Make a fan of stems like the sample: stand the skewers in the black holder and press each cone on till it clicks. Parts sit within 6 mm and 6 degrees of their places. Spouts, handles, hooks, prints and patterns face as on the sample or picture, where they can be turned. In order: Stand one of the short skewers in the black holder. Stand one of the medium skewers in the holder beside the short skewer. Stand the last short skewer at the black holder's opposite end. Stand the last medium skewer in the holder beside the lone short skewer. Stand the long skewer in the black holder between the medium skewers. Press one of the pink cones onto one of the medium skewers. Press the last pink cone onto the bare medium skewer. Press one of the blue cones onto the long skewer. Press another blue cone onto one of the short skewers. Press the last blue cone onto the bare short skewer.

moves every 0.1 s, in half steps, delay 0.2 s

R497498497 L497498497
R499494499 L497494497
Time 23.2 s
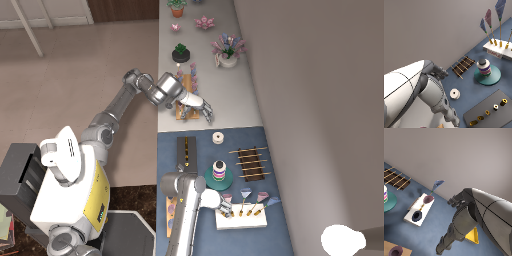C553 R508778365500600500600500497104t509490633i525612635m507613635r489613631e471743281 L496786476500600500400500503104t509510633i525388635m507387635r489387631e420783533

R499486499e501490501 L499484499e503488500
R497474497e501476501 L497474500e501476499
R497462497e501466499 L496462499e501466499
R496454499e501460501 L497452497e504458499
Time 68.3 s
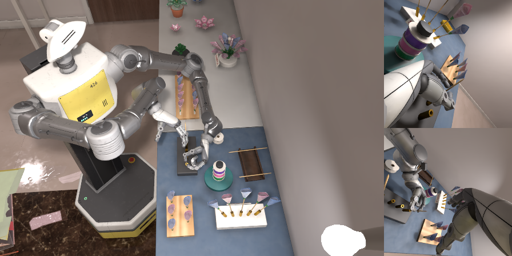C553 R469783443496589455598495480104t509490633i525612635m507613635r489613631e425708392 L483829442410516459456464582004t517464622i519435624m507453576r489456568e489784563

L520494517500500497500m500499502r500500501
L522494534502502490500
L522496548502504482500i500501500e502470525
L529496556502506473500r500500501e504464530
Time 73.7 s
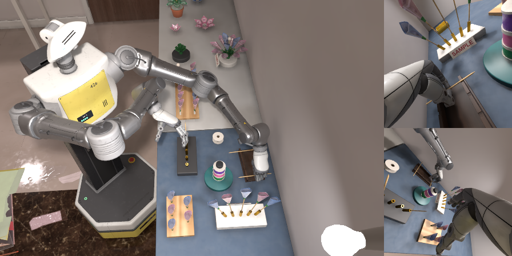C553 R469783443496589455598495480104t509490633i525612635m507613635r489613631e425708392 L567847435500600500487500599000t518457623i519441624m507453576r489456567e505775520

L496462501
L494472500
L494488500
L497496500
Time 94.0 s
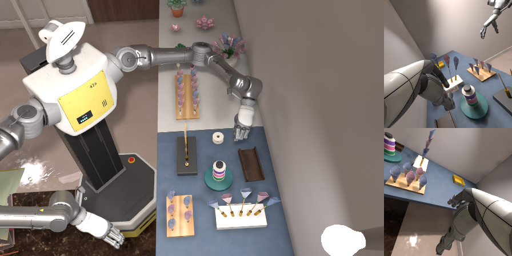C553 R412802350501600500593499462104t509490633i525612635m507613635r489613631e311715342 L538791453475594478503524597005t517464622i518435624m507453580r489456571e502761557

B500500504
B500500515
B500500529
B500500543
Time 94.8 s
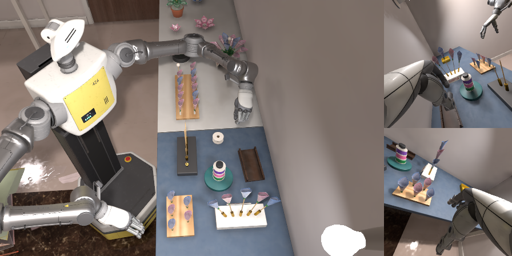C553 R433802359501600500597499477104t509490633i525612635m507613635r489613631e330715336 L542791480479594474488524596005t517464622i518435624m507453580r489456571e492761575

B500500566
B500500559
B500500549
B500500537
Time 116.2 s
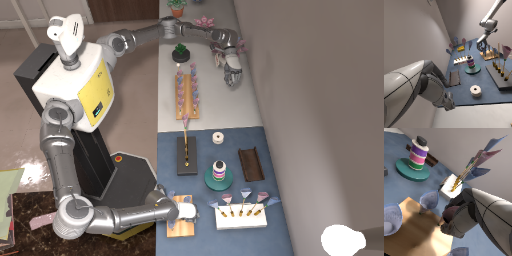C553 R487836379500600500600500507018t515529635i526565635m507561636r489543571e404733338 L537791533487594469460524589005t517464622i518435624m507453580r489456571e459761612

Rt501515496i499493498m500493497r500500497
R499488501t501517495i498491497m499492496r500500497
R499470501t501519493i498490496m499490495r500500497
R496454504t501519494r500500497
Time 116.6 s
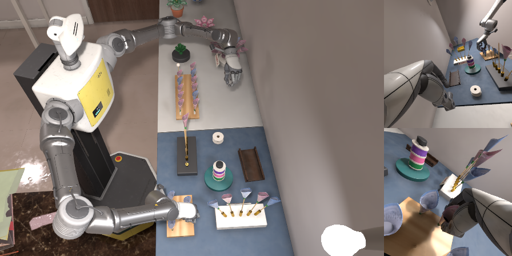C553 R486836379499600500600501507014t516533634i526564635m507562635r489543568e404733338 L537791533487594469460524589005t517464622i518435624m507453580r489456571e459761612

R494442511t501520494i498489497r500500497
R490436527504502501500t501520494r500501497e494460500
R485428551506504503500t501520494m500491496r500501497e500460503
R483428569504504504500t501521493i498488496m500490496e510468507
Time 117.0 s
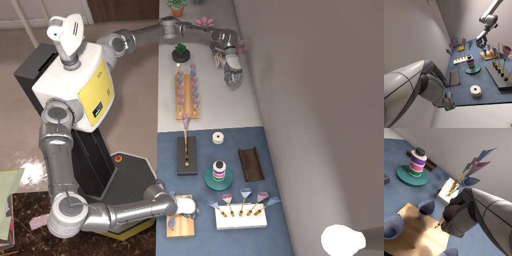C553 R486827380500600500600500507013t516533634i526564635m506561635r489543565e401727338 L537791533487594469460524589005t517464622i518435624m507453580r489456571e459761612

R486432580506504506500t502524492i498487495m500489495r500501498e524474513
R492440589507504504500t502527490i498485494m499487494
R497446592507502502500t502528489i497485494m499487493r500501499
R499452593508502500500t502528489r499502499
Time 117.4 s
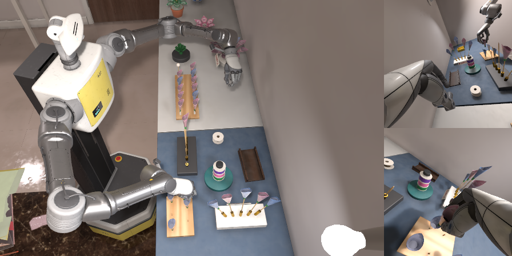C553 R483812394497600504600503503013t516533634i526564636m507561635r489545562e403719339 L537791534487594469460524589005t517464622i518435624m507453580r489456571e459761612

R500454595508500500500t502528489
R500456595508500500500t502528489
R500458598510498499500t502528489e556490535
R501460596511498497500t502528489e556488540
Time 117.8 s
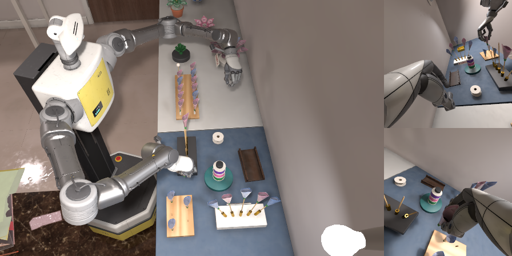C553 R484799418497599511600503502013t516533634i525563635m508561635r489547560e412717344 L537791533487594469460524589005t517464622i518435624m507453580r489456571e459761612

R500462592511498497500t502528490e553494540
R499470576511498497500t502528490
R496482554511498497500t502528489
R495494530t501525491i498487495m498489495
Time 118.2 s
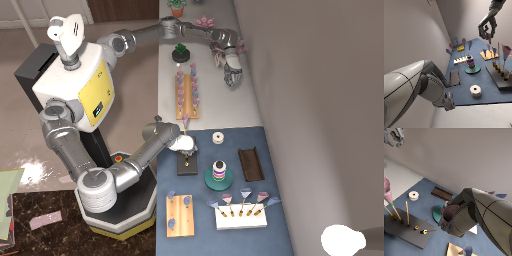C553 R485791439498598519600501503013t516533634i525563635m508561635r488547560e424715352 L537791534487594469460524589005t517464622i518435624m507453580r489456571e459761612

R497498511t501520494i498489496m498491496
R497498500501500499500t501520494
Rt501520494
R496500499t501520493m500492496
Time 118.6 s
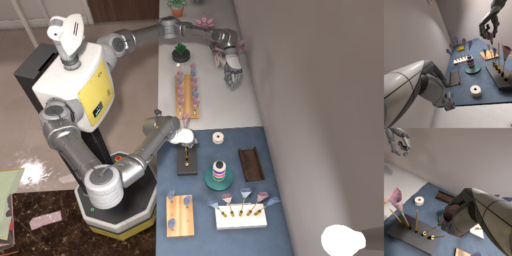C553 R485790445499598522600500504013t516533634i526563635m507561635r488547560e428716355 L537791534487594469460524589005t517464622i518435624m507453580r489456571e459761612

Rt501520493
R499500499503498500500t501520493
R499502496506494500500t500520493
R497504494507492502500t500520494
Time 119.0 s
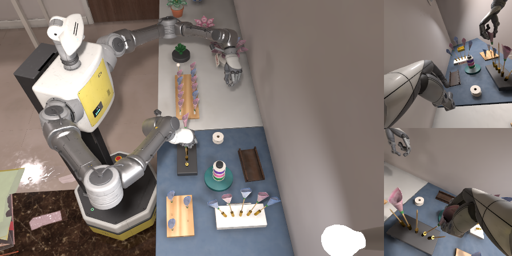C553 R485790445499597523600500504013t516533634i526563635m506561635r488547560e428716355 L537791534487594469460524589005t517464622i518435624m507453580r489456571e459761612

R497504494508490500500t500520494
R499506496507492499500t500520494
R499512499t500520494
R497514503t500521494
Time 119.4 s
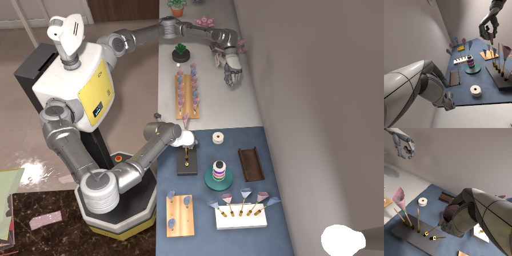C553 R485791444498596528599500510014t516532634i526563635m507561635r488547560e425718352 L537791534487594469460524589005t517464622i518435624m507453580r489456571e459761612

R496514504t500521494
R497516503t500521494
R497520503t500520493
R496522504t500520493
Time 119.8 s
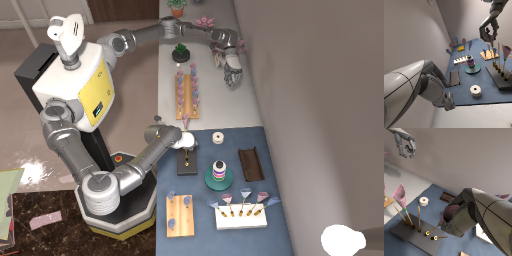C553 R485794445497596529599499511014t516533634i526563635m507561635r488547560e426720352 L537792534487594469460524589005t517464622i518435624m507453580r489456571e459761612

R497522506t500520493m500492497
R497520506t500520494
R497516503t500520494
R497508500t500520494m499492496
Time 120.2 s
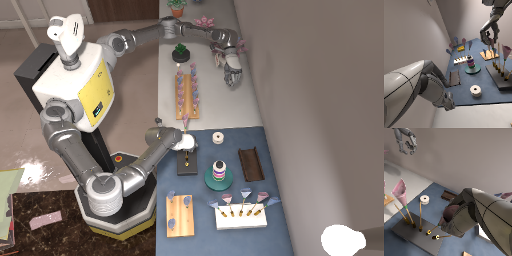C553 R485800447497596529599499511014t516533634i526563635m507561635r488547560e427724353 L537791534487594469460524589005t517464622i518435624m507453580r489456571e459761612

R497504500t500520493
R497506500t500523492i498488495m499491495
Rt500526490i498486494m499490495
R497506500t501529489i497485494m499489495
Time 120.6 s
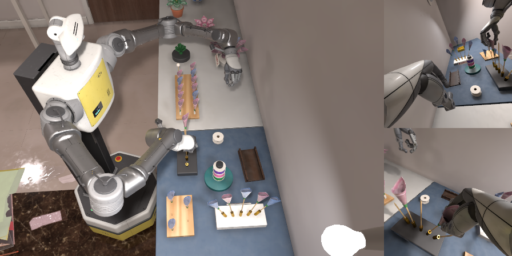C553 R485801447498596529599499511013t516533634i526563635m507561635r488547560e428726353 L537791534487594469460524589005t517464622i518435624m507453580r489456571e459761612

R497508500t501528489
R497510500t500528490
R496510501t500527490
R496510501t500527490
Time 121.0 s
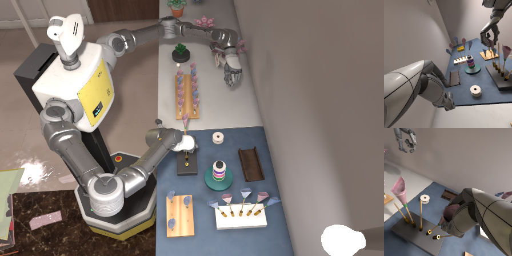C553 R485802447498596529599499511012t516534634i526564635m506561635r488547560e428726353 L537791534487594469460524589005t517464622i518435624m507453580r489456571e459761612

Rt500527490i497484494
Rt500526490i497482493
Rt499524491i497480492m500495498
Rt499524491i496479492m500496499
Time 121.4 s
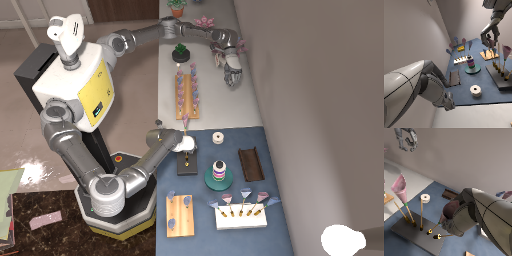C553 R485803447497596529599499511006t517538633i526564635m506555633r488547560e429727353 L537792534487594469460524589005t517464622i518435624m507453580r489456571e459761612

Rt499524491
Rt498521492m501499501
R496498496t497516495i496481493m501502502
Rt497516495m501503502
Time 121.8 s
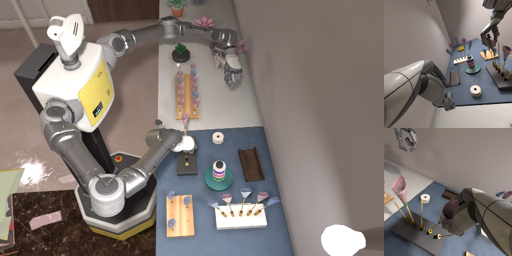C553 R485803447498596529599499511004t517539633i526565636m506552632r488547560e428727353 L537791534487594469460524589005t517464622i518435624m507453580r489456571e459761612

Rt497517494
Rt497518493i495481492
Rt497519493m500501500
Rt498514495i496485494
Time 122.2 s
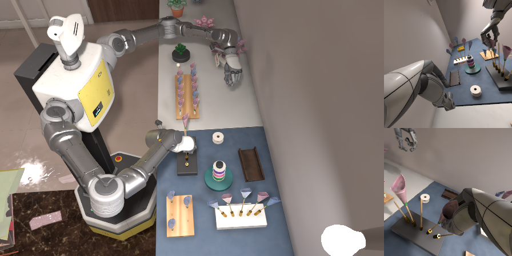C553 R485803447498596529599499511005t517538634i527564636m506553634r488547560e428727353 L537791534487594469460524589005t517464622i518435624m507453580r489456571e459761612

Rt499505498i499495498
Rt500499500i501500500
Ri500501500
Rt500499500m500501500
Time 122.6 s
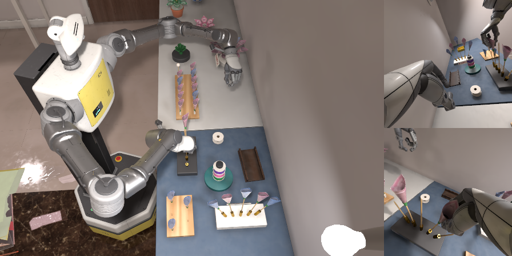C553 R485803447497596529599499511006t516538633i527565636m506553633r488547560e428727353 L537791534487594469460524589005t517464622i518435624m507453580r489456571e459761612

Rt500499500i500501500m500502500
Rt500497500i500502500m500504500
Rt499493500i499506499m500510501r500499503
Rt498491500i499507499m500516501r501497507
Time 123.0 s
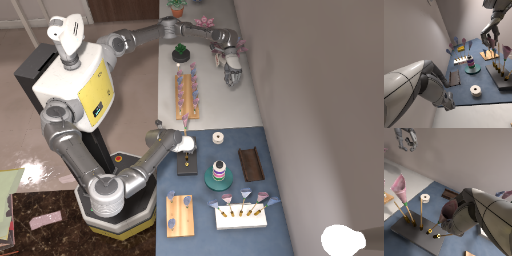C553 R485803447497596529599499511009t516536634i528566636m506555633r488547560e428727353 L537791534487594469460524589005t517464622i518435624m507453580r489456571e459761612

Rt498489500i499509499m500517501r501497507
Rt498489500i499509500m500516501r501498507
Rt498490500i499509500m500512501r500499505
Rt499494500
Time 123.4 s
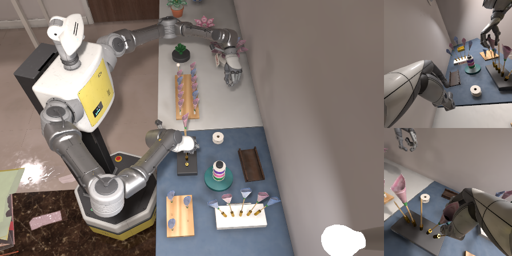C553 R485803447497596529599499511032t514525634i527575635m506572634r489544567e428727353 L537791534487594469460524589005t517464622i518435624m507453580r489456571e459761612

Rt500498500
Rt500501500
hold
R497496497
R499478493
R502460487
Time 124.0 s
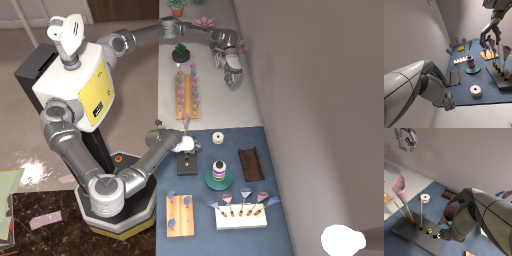C553 R485803447497596529599499511047t513519634i526582635m506582635r489543571e428727353 L537791534487594469460524589005t517464622i518435624m507453580r489456571e459761612

R503454486
R503456483
R500476472497500500500
R496496453494502500500e473484481
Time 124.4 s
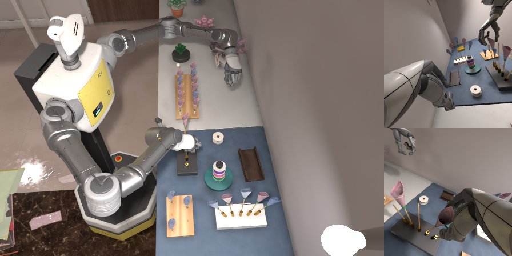C553 R485796445498596528599499511047t513519634i526582635m506582635r489543571e426722352 L537791534487594469460524589005t517464622i518435624m507453580r489456571e459761612

R494514431494502500500e461490474
R489524411493502498500
R486530402490502498500
R483532402489502500500
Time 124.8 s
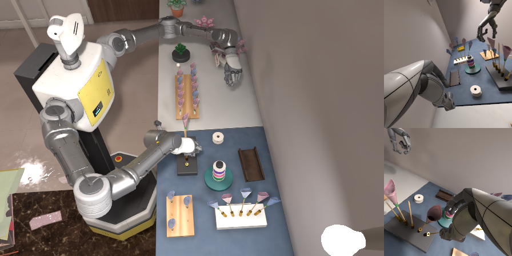C553 R485794435498597525599500510047t513519634i526582635m506582635r489543571e419718348 L537791534487594469460524589005t517464622i518435624m507453580r489456571e459761612

R479534404489504500500
R476536403489502500500
R475536405489502500500
R472534405489502500500e451496484
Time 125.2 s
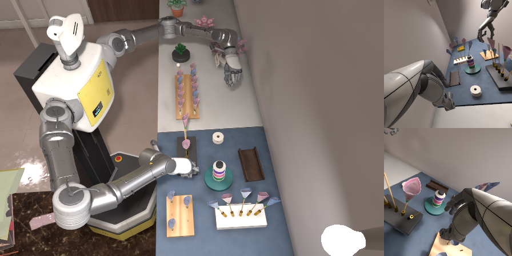C553 R482802413499598518600500508047t513519634i526582635m506582635r489543571e405718340 L537791534487594469460524589005t517464622i518435624m507453580r489456571e459761612

R472532405487502498500e454492487
R472528405487502498500
R470526406487502498500
R470522412489502500500
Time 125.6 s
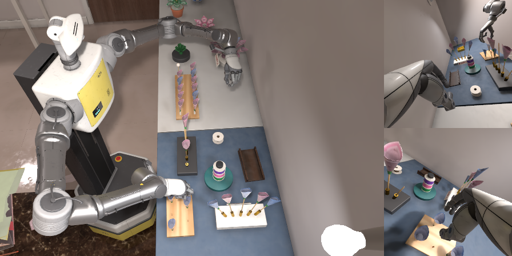C553 R476810391499600509600500507047t513519634i526582635m506582635r489543571e393717336 L537791533487594469460524589005t517464622i518435624m507453580r489456571e459761612

R477518430492502500500
R485512453494500500500
R492506477
R497500494
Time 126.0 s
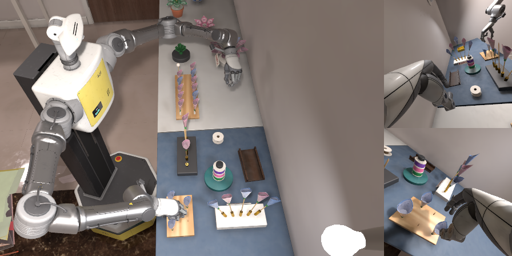C553 R470815373500600501600500506047t513519634i526582635m506582635r489543571e382717334 L537791533487594469460524589005t517464622i518435624m507453580r489456571e459761612

hold
hold
hold
hold
hold
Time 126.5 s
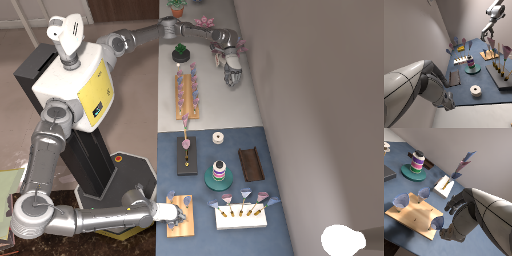C553 R469816369500600500600500506047t513519634i526582635m506582635r489543571e381717334 L537791533487594469460524589005t517464622i518435624m507453580r489456571e459761612

R499500504
hold
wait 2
R501516501
R503534503499498499500
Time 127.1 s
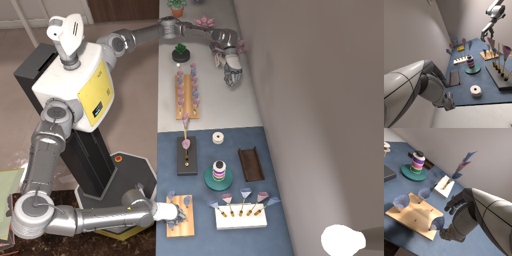C553 R469816370500600500600500506047t513519634i526582635m506582635r489543571e381717334 L537791533487594469460524589005t517464622i518435624m507453580r489456571e459761612

R501546501
R499552501
R496554501
R496550501
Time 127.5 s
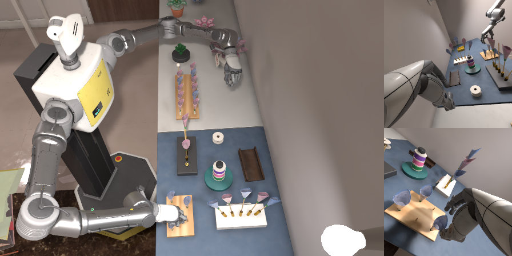C553 R470821370500600500600500507047t513519634i526582635m506582635r489543571e384721334 L537791533487594469460524589005t517464622i518435624m507453580r489456571e459761612

R496540499
R497528500
R499514501
hold
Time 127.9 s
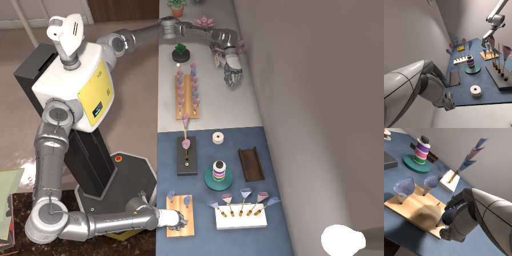C553 R470833370500600500600500507047t513519634i526582635m506582635r489543571e387728333 L537791533487594469460524589005t517464622i518435624m507453580r489456571e459761612

hold
R497498500t500501500i500498500m500498500
Rt501505500i500495500m500495500
hold
Ri500495500m500495500
